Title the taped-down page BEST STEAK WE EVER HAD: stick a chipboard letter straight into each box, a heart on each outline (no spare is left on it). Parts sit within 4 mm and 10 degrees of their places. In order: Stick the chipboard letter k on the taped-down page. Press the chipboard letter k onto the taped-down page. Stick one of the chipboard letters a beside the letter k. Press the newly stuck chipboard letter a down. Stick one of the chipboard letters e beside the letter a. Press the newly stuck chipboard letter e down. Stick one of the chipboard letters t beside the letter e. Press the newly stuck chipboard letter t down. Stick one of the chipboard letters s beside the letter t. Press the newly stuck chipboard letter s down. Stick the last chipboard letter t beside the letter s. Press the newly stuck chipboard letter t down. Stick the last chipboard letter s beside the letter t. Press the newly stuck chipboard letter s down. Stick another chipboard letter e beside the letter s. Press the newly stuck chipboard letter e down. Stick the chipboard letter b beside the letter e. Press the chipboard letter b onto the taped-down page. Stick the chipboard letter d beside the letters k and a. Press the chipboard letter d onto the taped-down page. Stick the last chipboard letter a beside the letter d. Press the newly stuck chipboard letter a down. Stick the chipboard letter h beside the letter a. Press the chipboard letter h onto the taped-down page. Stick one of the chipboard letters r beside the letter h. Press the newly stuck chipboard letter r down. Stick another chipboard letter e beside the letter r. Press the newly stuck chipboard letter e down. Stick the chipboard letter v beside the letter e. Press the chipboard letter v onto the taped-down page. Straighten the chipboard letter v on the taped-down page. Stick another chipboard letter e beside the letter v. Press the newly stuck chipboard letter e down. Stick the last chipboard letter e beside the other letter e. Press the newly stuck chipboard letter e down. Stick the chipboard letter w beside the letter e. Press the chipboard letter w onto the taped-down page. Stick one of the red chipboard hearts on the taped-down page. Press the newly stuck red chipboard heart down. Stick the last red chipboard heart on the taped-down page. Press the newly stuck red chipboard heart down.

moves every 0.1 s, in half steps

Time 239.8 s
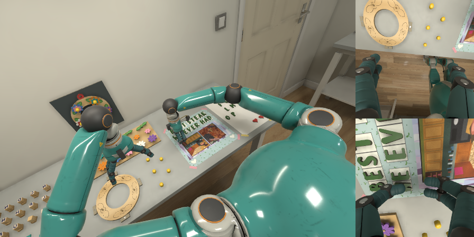C544 R475673395500600500547500412030t500476630i512523630m488523631e547620406 L441620324501600500583499556126t500575645i512426647m488426647e428596259

R578484518498482499500t500503499i500497500m500498500
R594490521498480499500t500501499i500499500m500499499
R604496523498478499500t500501500m500499500
R608498523498476499500i500499500m500498500
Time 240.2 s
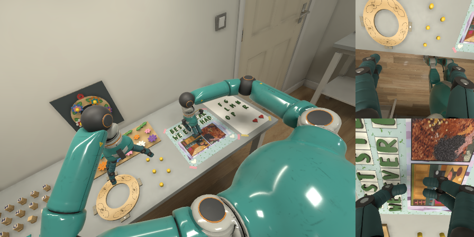C544 R496671399500600500561500420026t500478629i512522630m488521630e565619418 L441620324501600500583499556126t500575645i512426647m488426647e428596259

R608500523500476500500t500499500i500500501m500500501
R606500522501476498500t500500501
R606500522499476497500m500501500
R607500520498476499500
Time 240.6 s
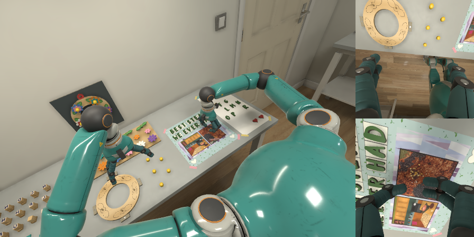C544 R519671405500600500574501433027t500478630i512522631m488521631e588619425 L441620324501600500583499556126t500575645i512426647m488426647e428596259

R606500522498478499500
R606500522498478499500
R606500522499476497500e614478491
R606500522499476497500e612472481
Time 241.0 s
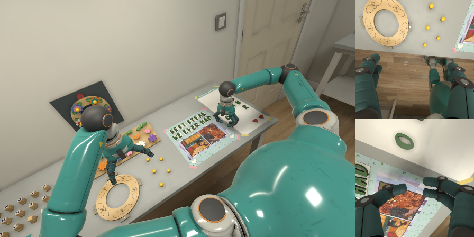C544 R542671410500600500585500447027t500478630i512522631m488521631e613616425 L441620324501600500583499556126t500575645i512426647m488426647e428596259

R606500522498476499500e615468469
R606498522500476500500
R606498522500478500500
R608500523498478499500
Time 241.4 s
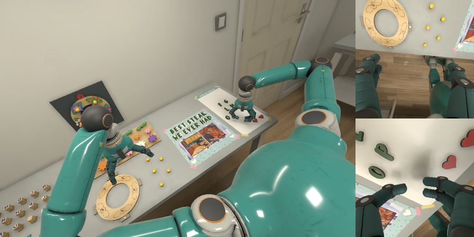C544 R565671415499600500593501462027t500478630i512522631m488522631e637609416 L441620324501600500583499556126t500575645i512426647m488426647e428596259

R606500522498476499500
R600502522500476500500
R592506520500480500500
R574508516501484498500
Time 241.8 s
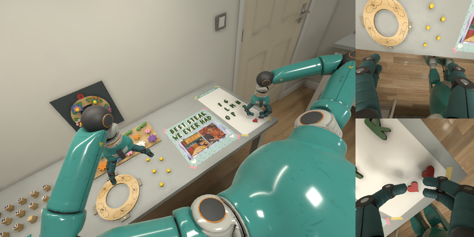C544 R586672419500600500597500477027t500478630i512522631m488522631e655598401 L441620324501600500583499556126t500575645i512426647m488426647e428596259

R554510512501488498500
R531506505
R510502502500498500500
hold
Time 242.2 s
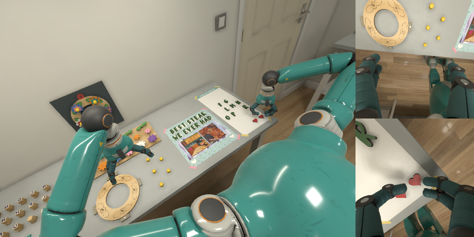C544 R592673420500600500598500482027t500478630i512522631m488522631e659594395 L441620324501600500583499556126t500575645i512426647m488426647e428596259

hold
R501510498
R501518498
R501520498
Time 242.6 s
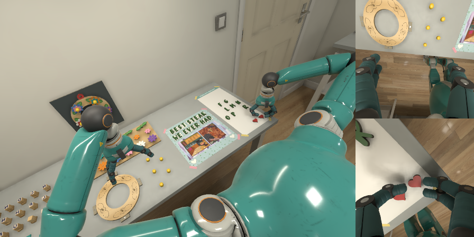C544 R592676420500600500598500481027t500478630i512522631m488522631e659594395 L441620324501600500583499556126t500575645i512426647m488426647e428596259

R500516500
R500510500
R500508500
hold
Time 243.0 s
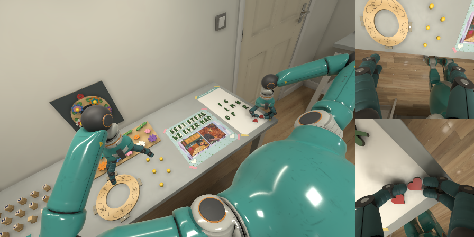C544 R592678420500600500598500481027t500478630i512522631m488522631e658595396 L441620324501600500583499556126t500575645i512426647m488426647e428596259

hold
Rt500504500i500495500m500496500
Rt500505500m500495500
Ri500494500m500495500
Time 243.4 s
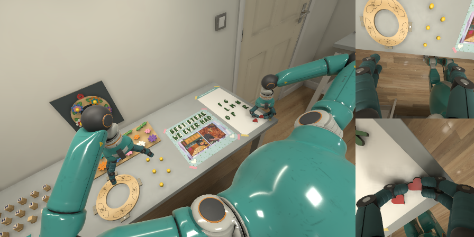C544 R592678420500600500598500481021t500480630i512518632m488518631e658595396 L441620324501600500583499556126t500575645i512426647m488426647e428596259

Rt500499499i500499499m500495500
Rt500501498i500498498m500499499
Rt500502498i500497498
Ri500498499
R500500500m500498499
R500498500
R498494499t500502499i500497499
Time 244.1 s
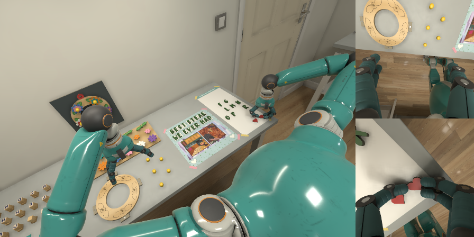C544 R592678420500600500598500481020t500480629i512517630m488517630e658595396 L441620324501600500583499556126t500575645i512426647m488426647e428596259

R495490498
R481486489
R463482479t500503499
R443482465
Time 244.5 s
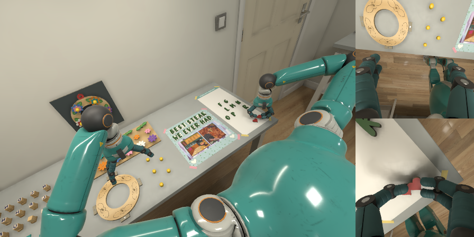C544 R586674417500600500598500481020t500480629i512517630m488517630e657596398 L441620324501600500583499556126t500575645i512426647m488426647e428596259

R426486455
R414490448
R408490447e418548573
R406494446e404544571
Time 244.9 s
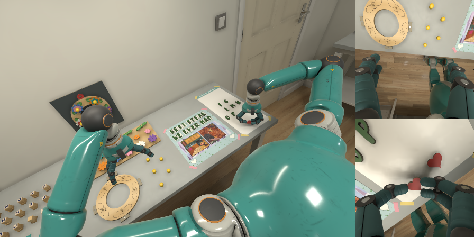C544 R568672405500600500598500481020t500480629i512517631m488517630e644606412 L441620324500600500583500556126t500575645i512426647m488426647e428596259

R409498445e391542565
R412506447
R419510452
R435512459
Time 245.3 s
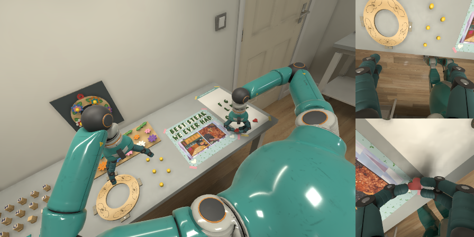C544 R549673394500600500598500481020t500480629i512517631m488517630e621615423 L441620324500600500583500556126t500575645i512426647m488426647e428596260

R452512471
R476506485
R494502495
R500500500
hold
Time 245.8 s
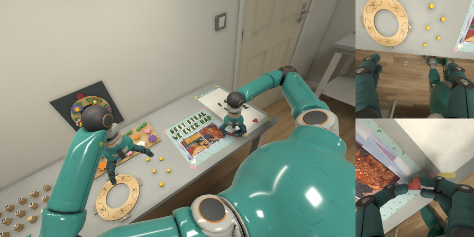C544 R545674391500600500598500481020t500480629i512517631m488517630e611618425 L441620324501600500583499556126t500575645i512426647m488426647e428596259

hold
hold
R501508498
R501514498
R501514498
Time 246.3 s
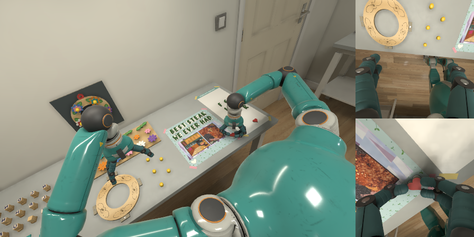C544 R545676391500600500598500481020t500480629i512517631m488517630e612619425 L441620324501600500583499556126t500575645i512426647m488426647e428596259

R501510498
R500508500
R500506500t500502499i500498500
R500502500t500501500i500499500m500499500
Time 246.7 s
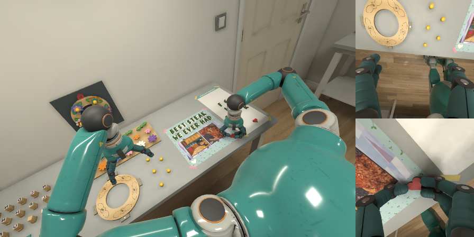C544 R545678391500600500598500481020t500480629i512517631m488517630e612620425 L441620324501600500583499556126t500575645i512426647m488426647e428596259

Rt500499500i500501500m500501500
Rt500498500i500502500m500502500
hold
Ri500502500m500502500
R500498500
R500494500
